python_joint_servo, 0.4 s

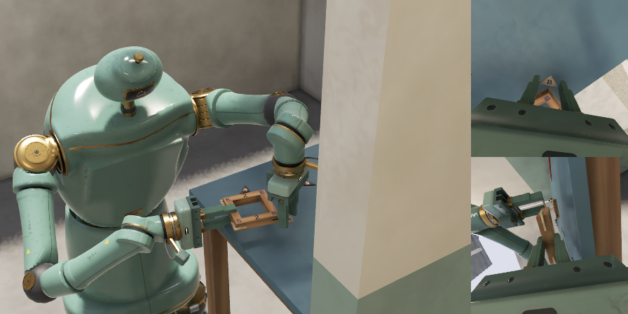R joints 81 20 -41 107 -107 48 56, 637 67 870, 22 98 0, -1 0 -100, 19. L joints 141 16 -87 51 -135 141 14, 722 163 881, -1 1 -100, 52 -85 -1, 39. Torso joints 12. Camera 1627 -477 1759, -73 41 -55, 51 86 -3
right.servo_j([1.418, 0.341, -0.708, 1.865, -1.876, 0.832, 0.969])
right.gripper.move(0.019)
left.servo_j([2.456, 0.284, -1.513, 0.889, -2.355, 2.462, 0.239])
left.gripper.move(0.039)
torso.move(0.012)

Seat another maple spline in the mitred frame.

right.servo_j([1.417, 0.340, -0.708, 1.864, -1.875, 0.831, 0.969])
right.gripper.move(0.009)
left.servo_j([2.450, 0.306, -1.491, 0.964, -2.358, 2.463, 0.302])
left.gripper.move(0.028)
